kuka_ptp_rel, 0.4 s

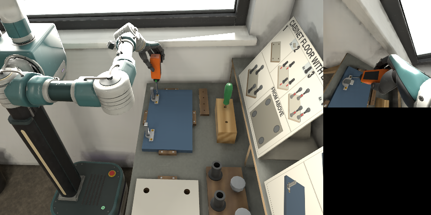R joints 94 10 -91 109 62 -62 23, 443 203 193, 33 -8 -94, 21 98 -1, 36, tips 11 18 124, 22 67 125, 5 71 124, -13 72 122, -28 68 110. Torso joints 686. Base. Camera 608 -721 851, -11 70 -70, 99 10 -6

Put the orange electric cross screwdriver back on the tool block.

PTP_REL {A1 -0.28, A2 3.37, A3 0.47, A4 -0.55, A5 8.73, A6 7.91, A7 -17.70}
GRIP(20.6)
SET_thumb({thumb_x 0.7, thumb_y 1.1, thumb_z 0.1})
SET_torso({t1 2.8})
